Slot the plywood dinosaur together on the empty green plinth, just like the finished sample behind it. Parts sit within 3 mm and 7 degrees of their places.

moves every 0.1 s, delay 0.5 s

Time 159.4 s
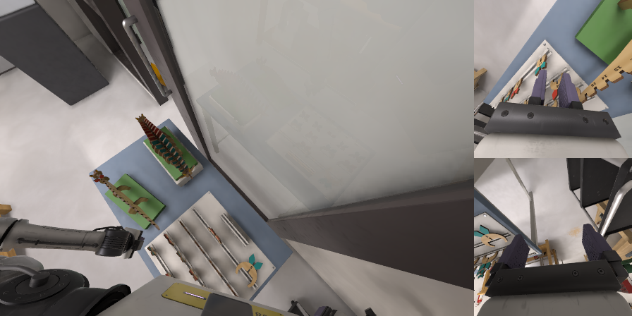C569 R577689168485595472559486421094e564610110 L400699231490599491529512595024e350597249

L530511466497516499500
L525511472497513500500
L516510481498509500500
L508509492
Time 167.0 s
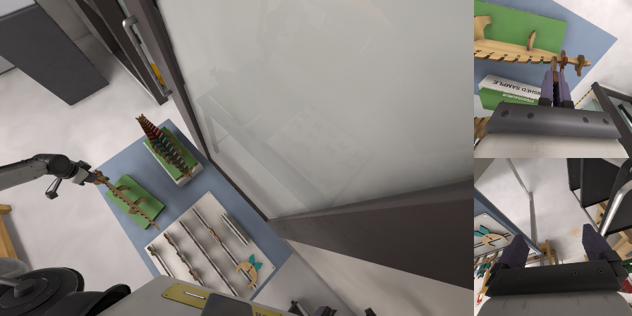C569 R577689168485595472559486421094e564610110 L340686300500600500419500558006e346576250

L500512500
L500510500
L500508500
L499507500
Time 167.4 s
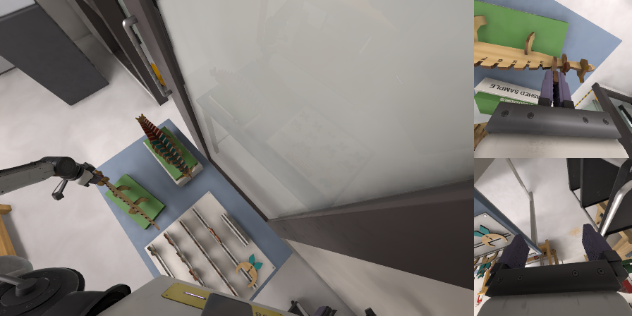C569 R577689168485595472559486421094e564610110 L340692300500600500419500558006e347580251

hold
L500501500
hold
hold
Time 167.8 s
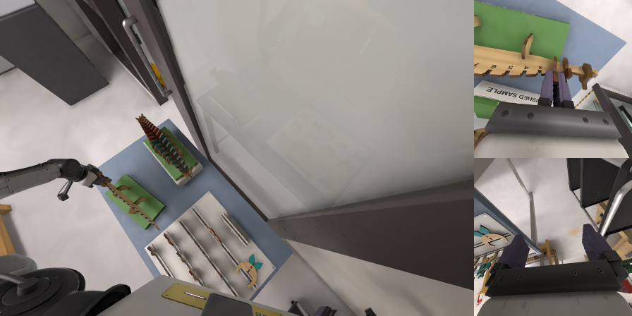C569 R577689168485595472559486421094e564610110 L340696300500600500419500558006e347583252

L500500500500500500510
L500500500500500500507
hold
hold
hold
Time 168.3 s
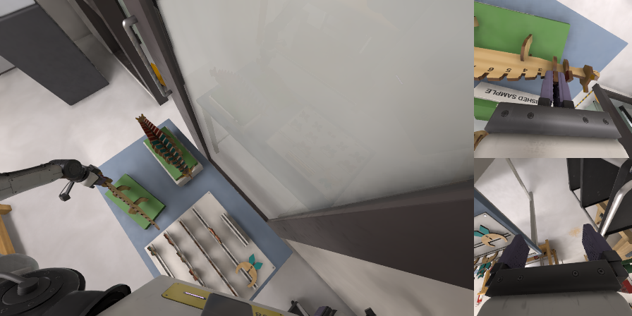C569 R577689168485595472559486421094e564610110 L340697300500600500419500558006e348585253

hold
L500497500
L500492500
L500482500
L501470499
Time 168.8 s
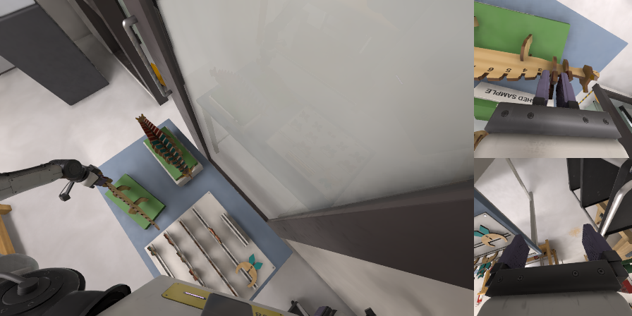C569 R577689168485595472559486421094e564610110 L340697300500600500419500558013e348585253

L508464492500504501500
L521465482499510501500
L533475472498514501500
L539489467498517501500
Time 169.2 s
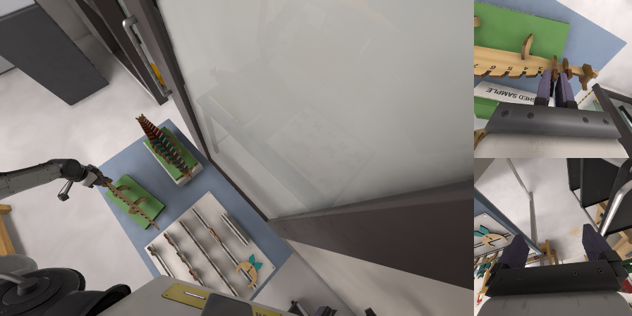C569 R577689168485595472559486421094e564610110 L340694300500600500419500558013e347582252

L542502464498519500511
L543509464498519500500
L543511464498519501500
L543511464498519501500
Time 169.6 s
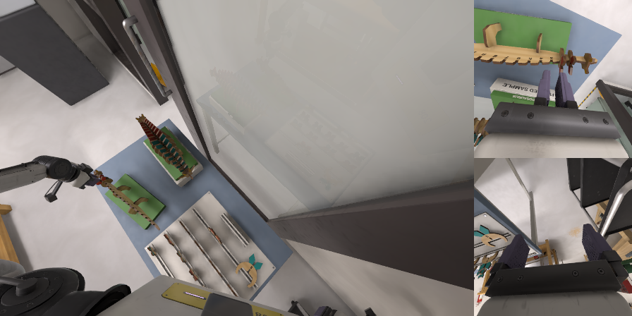C569 R577689168485595472559486421094e564610110 L348680293498600499426499567013e344568245

L543512463497519500500
L542512464497519500500
L542511465497519500500
L543511464497519500500
